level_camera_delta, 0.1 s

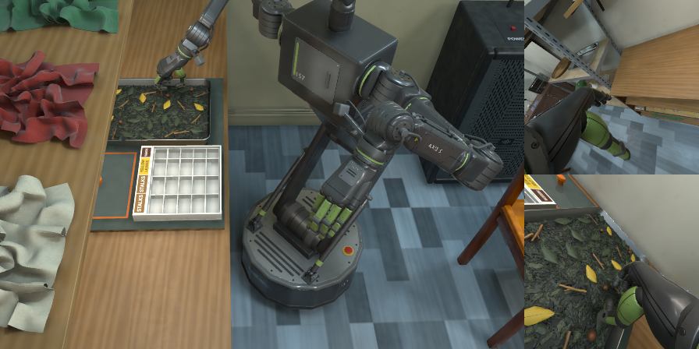R -259 1177 1357, -1 100 -1, -95 -1 -30, 14, tips 17 26 107, 17 66 108, 6 43 74, -10 40 66, -21 39 59. L 183 845 618, 0 100 0, 72 0 69, 96, tips 15 12 123, 21 -106 124, 4 -106 125, -13 -107 122, -28 -104 102. Base. Camera 1231, 4 77 64, 100 -5 0

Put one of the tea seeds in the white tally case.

R500504502500499500496t500502499i501497499m500500499r500500499l500500499 L499500500 B500500500
